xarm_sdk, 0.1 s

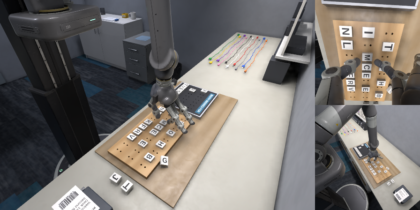R 507 52 849, 0 0 -100, 99 -16 0, 37, tips 0 -31 175, 30 124 157, 0 29 178, -30 123 159. Camera 755 -492 1373, -36 71 -60, 90 44 -2
arm.set_servo_cartesian([506.8, 51.6, 848.8, 180.0, 0.0, 80.6])
arm.set_gripper_position(209)
arm.move_thumb(0.0, -31.4, 175.3)
arm.move_index(30.3, 124.3, 157.1)
arm.move_middle(0.0, 29.3, 177.7)
arm.move_ring(-30.3, 122.6, 158.9)

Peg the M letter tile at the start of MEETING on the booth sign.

arm.set_servo_cartesian([507.0, 53.4, 843.8, 180.0, 0.1, 80.5])
arm.set_gripper_position(208)
arm.move_thumb(0.0, -31.2, 175.2)
arm.move_index(30.3, 124.6, 156.9)
arm.move_middle(0.0, 29.4, 177.6)
arm.move_ring(-30.3, 125.7, 155.9)
